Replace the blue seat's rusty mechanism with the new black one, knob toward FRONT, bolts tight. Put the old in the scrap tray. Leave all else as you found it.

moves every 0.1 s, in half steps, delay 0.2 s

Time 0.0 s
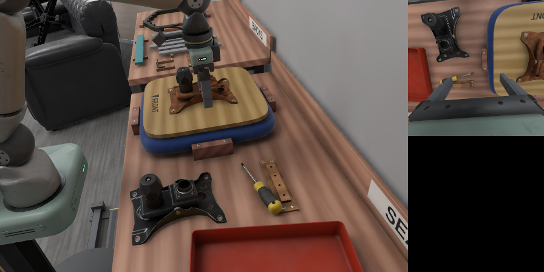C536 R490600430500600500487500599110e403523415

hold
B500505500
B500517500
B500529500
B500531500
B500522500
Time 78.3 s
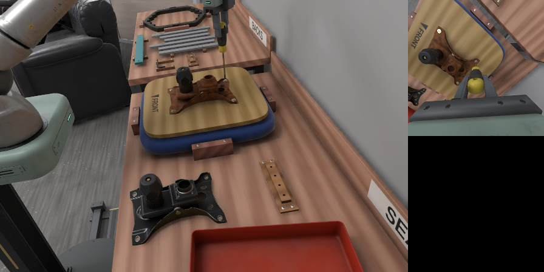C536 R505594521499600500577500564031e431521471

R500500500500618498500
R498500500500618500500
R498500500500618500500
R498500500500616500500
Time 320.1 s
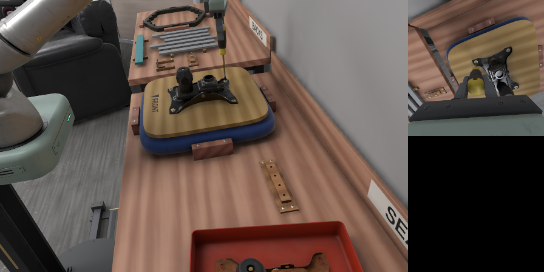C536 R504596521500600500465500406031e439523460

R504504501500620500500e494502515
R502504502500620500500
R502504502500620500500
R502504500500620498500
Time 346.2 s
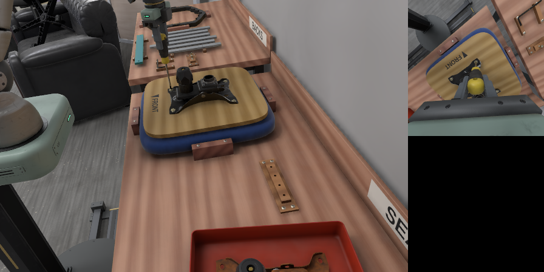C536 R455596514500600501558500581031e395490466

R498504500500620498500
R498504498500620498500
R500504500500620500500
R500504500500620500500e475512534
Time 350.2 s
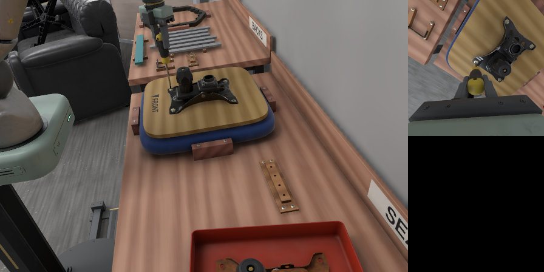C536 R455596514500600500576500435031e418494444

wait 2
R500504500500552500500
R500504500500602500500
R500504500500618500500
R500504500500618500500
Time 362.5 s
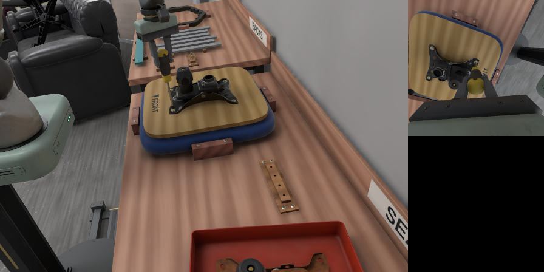C536 R460595478500600499405500469031e400483438

R502504500500620498500
R502504502500618498500
R502504500500620500500
R502504500500620500500
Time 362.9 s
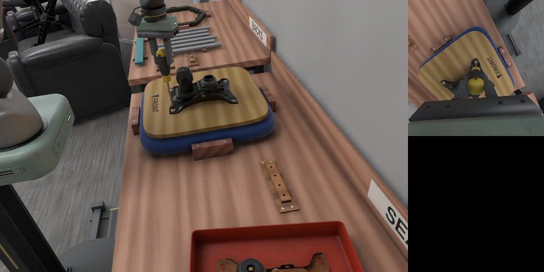C536 R460596478500600500423500564031e398483441

R500504500500620498500
R500504498500618498500
R502504498500618500500e489500522
R502504498500620500500
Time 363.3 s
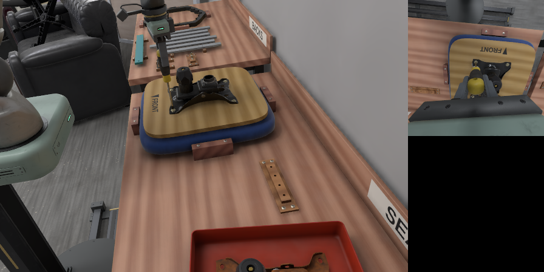C536 R460596478500600500492500600031e396483444

R500504500500620498500
R500504500500620498500
R500504500500618500500
R500504500500618500500
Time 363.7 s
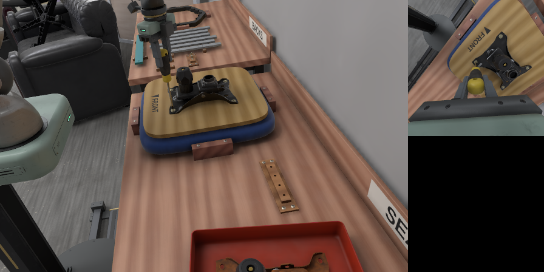C536 R460596477500600500573500569031e394483448

R498504500500620498500
R498504500500620498500
R500504500500620500500
R500504500502620500500
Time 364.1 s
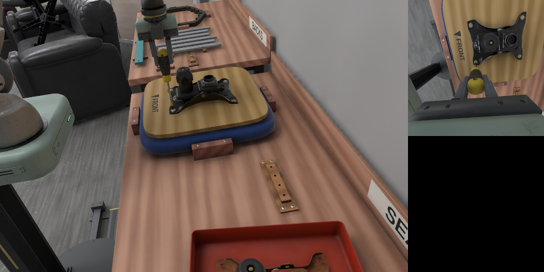C536 R460596477500600500599500486031e392483452

R498502500500610500500
R498496500500568498500
R500488500500516500500
R502488500500456500500
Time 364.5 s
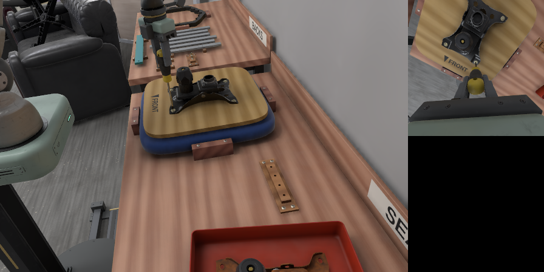C536 R460596477500600500557500418031e389484456

R502496500500406500500
R500500500500386500500
R500500500500384500500
R500500500500382502500
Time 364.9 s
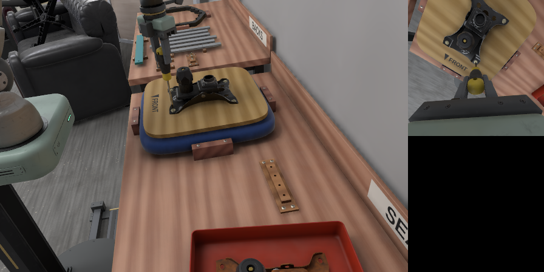C536 R460594477500600500586500450031e390483452

R500498500500382502500
R502498500500384500500
R502500500500382500500
R500500502500382500500
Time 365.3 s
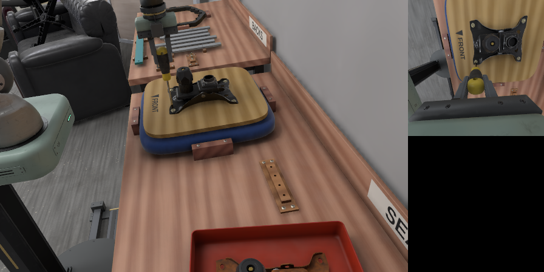C536 R460594477500600500589500546031e393482448

R500500502500382500500
R500500500500384500500
R500500500500384502500
R498500500500382502500
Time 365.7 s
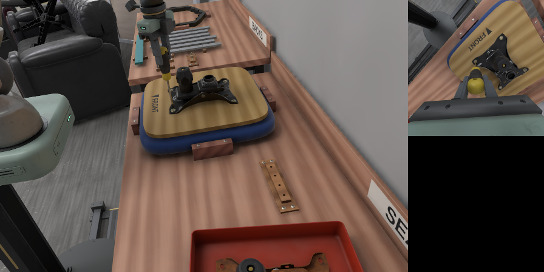C536 R460594477500600500519500598031e394482445

R500500500500382500500
R500500500500382500500
R500498500500382500500
R498500500500382500500
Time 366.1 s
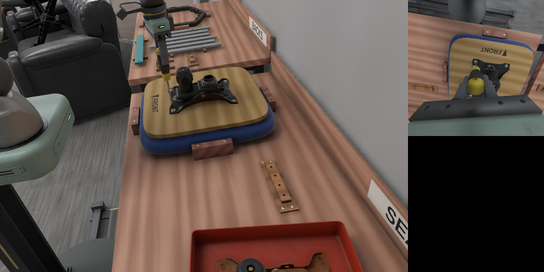C536 R460594477500600500435500576031e397482441

R498500500500384500500e503500493
R500500500500384500500
R500500500500382500500
R500500500500382500500
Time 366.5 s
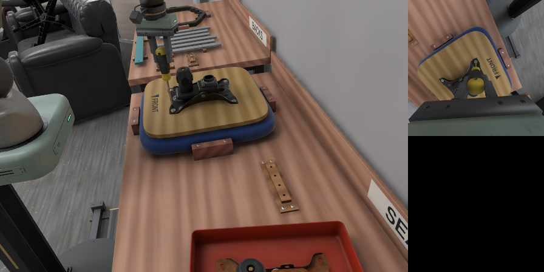C536 R460594478499600500400499497031e398482439

R498498500500382500500
R500498500500382500500
R500500498500384500500
R500500500502384500500
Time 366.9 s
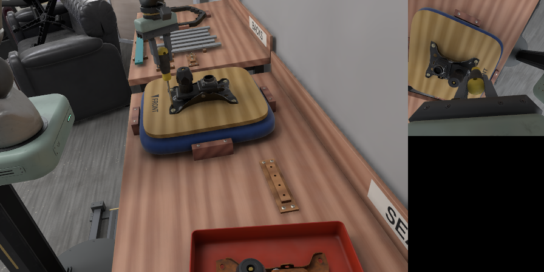C536 R460594477500600499440499420031e400483436

R500500500502382500500
R500500498500382500500
R500502500500390500500
R500508500500432500500
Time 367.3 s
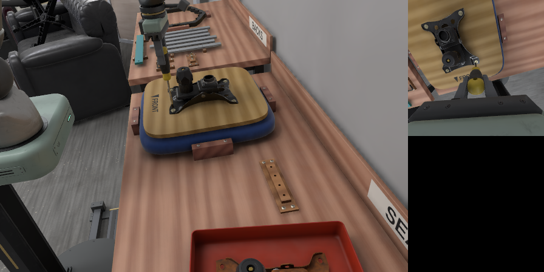C536 R460594477500600500514500401031e402483432

R500514500
R500510500
hold
hold
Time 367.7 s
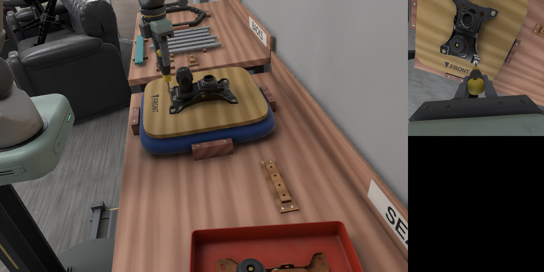C536 R460596477500600500553500415031e404484430

hold
hold
R500504500500550500500
R500504500500600500500
R500504500500616500500
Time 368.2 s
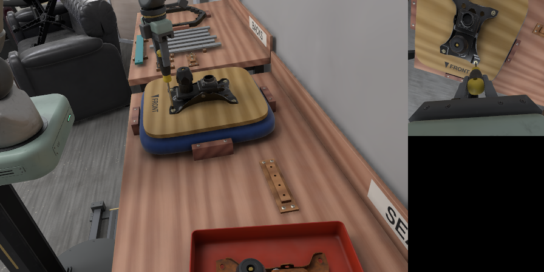C536 R460596477500600500540500408031e403484431

R500504500500620500500
R500504502500620500500
R498504502500620498500
R500504500500622498500
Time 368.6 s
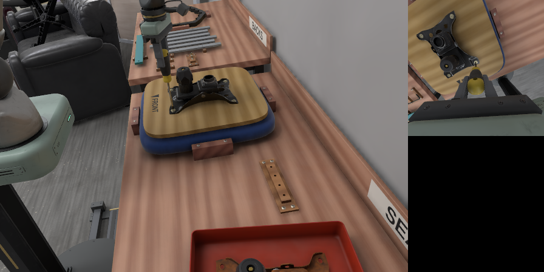C536 R460596477499600500445499416031e401483435

R500504500502620500500
R502504500502620500500
R500504502500620500500
R500504502500620500500
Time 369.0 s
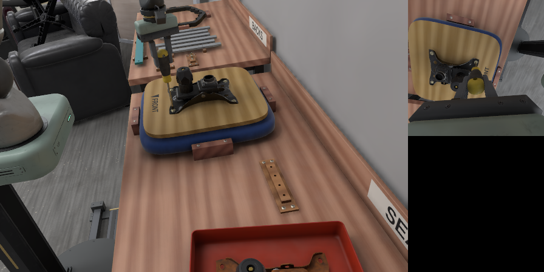C536 R460596477500600500400500491031e399483438

R502504500500620500500
R502504500500620500500
R500504500500620500500e489502524
R500504500500620498500
